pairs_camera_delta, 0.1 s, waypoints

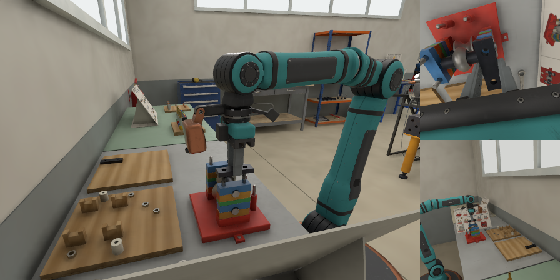R 62 69 538, 1 94 34, 25 32 -91, 27. Base. Camera 1282, -1 -94 -34

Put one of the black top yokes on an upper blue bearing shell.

position x=+0 y=+4 z=+2 grip=-27 | base forward=+0 left=+0 turn_left=+0.0
